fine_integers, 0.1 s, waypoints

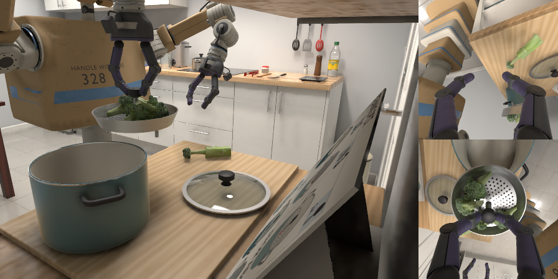R 407 -194 237, 0 1 -100, -97 -25 0, 21, tips 0 -19 145, 0 19 145. L 353 119 149, -14 -47 -87, 96 -29 0, 52, tips 0 35 146, 0 -34 147. Base. Camera 870 -644 341, -50 80 -32, 85 53 2
40658,-19371,23704,-24798,19188,113,2067,0,-1857,14497,0,1870,14526,35297,11866,14894,22296,16526,-5805,5241,0,3458,14575,0,-3443,14651,0,0,0

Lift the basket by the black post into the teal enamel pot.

41178,-21677,24086,-24884,19167,88,589,0,516,13405,0,-1508,12704,35286,11845,14918,22356,16391,-5833,5327,0,3460,14571,0,-3478,14650,29,55,6
